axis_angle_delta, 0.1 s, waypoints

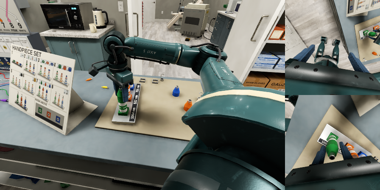R 438 -313 122, 0 0 -100, 99 -10 0, 45. L 352 7 401, 0 0 -100, 0 -100 0, 110. Base. Head -47 38. Camera 88 -63 455, 54 -58 -62, -73 -68 0

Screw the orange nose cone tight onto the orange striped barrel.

right position: -0.3 -0.3 5.2; rotation: 0.21 -0.76 0.62 0.4
left position: 0.0 0.0 0.0
base: 0.0 0.0 0.0
head: 0.3 -0.1
